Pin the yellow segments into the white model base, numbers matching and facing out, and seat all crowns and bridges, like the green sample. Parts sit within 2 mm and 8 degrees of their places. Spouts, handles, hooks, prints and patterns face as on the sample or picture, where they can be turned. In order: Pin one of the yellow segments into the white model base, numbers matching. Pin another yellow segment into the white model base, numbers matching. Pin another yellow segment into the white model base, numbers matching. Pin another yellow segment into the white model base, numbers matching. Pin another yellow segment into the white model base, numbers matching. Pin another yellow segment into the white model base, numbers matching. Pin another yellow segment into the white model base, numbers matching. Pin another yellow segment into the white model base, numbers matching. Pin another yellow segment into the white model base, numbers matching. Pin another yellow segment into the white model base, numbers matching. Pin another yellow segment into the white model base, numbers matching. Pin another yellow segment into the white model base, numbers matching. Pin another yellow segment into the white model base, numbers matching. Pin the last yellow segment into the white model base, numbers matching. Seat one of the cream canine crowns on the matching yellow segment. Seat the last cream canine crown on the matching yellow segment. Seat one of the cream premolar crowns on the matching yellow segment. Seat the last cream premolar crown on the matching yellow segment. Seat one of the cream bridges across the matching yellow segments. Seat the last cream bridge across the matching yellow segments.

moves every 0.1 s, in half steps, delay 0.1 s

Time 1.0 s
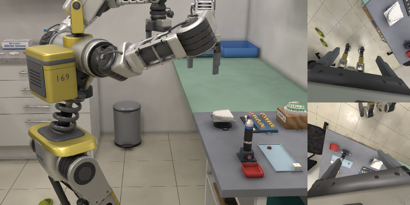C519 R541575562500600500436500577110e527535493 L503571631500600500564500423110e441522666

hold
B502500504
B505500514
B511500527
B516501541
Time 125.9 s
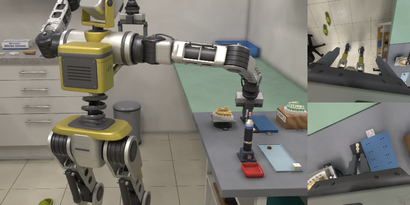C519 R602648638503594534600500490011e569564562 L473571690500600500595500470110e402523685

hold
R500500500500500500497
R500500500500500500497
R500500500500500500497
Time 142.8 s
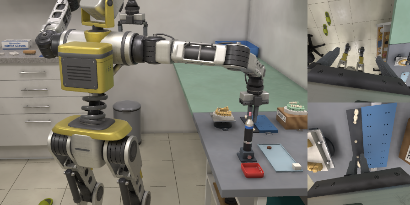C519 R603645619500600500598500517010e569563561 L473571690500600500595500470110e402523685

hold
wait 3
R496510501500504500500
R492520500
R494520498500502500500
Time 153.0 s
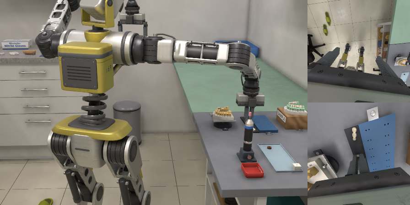C519 R602649628500600500600500500007e572563570 L473571690500600500595500470110e402523685

hold
hold
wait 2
R500490500
R500476500500496500500
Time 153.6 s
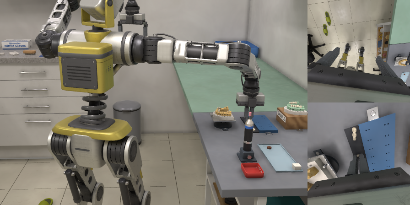C519 R602649628500600500600500500007e572563570 L473571690500600500595500470110e402523685

R496454499500476500500
R488438497500456500500
R475428493500442500500e486500465
R459428491500434500500e484504460
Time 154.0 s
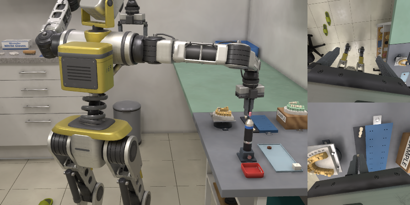C519 R600638627500600500597500523007e571563566 L473571690500600500595500470110e402523685

R442442486500434500500e478506457
R427462480500434500500e478504457
R416484480499432502500e478504459
R416498480499434502500
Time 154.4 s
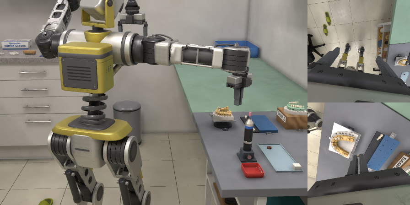C519 R586627624501600500573499568007e566564556 L473571690500600500595500470110e402523685

R428508483499444502500
R445514487499456502500
R469520494499474502500
R490520497
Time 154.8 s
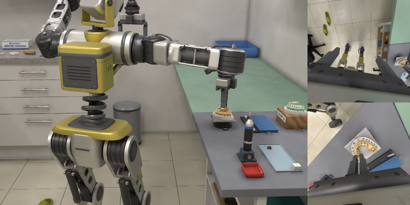C519 R572629620500600500542500591007e563563549 L473571690500600500595500470110e402523685

R500512500500500500500
hold
R500500500
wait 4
R500502500
R500504500
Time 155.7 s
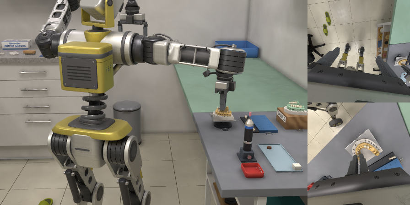C519 R571631620500600500541500591007e563563549 L473571690500600500595500470110e402523685

hold
R500502500
hold
hold
hold
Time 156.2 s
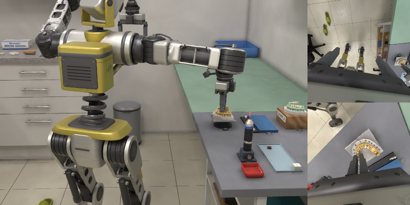C519 R571632620500600500541500591007e563563550 L473571690500600500595500470110e402523685

hold
R500502500
R500504500
R500504500
R500504500
hold
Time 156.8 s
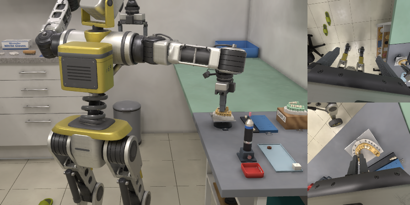C519 R571632620500600500541500591007e563563550 L473571690500600500595500470110e402523685

R500504500
hold
R500506500
R500508500
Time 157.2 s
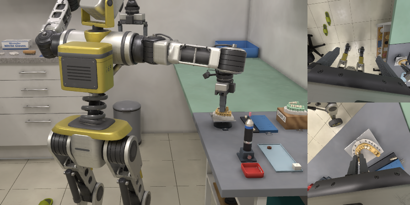C519 R571633620500600500541500591007e563563550 L473571690500600500595500470110e402523685

R500510500
R500510500
R500500500
hold
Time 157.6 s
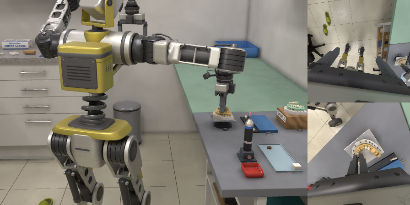C519 R571633620500600500541500591007e563563550 L473571690500600500595500470110e402523685

hold
hold
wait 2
R500500500500500500505
hold
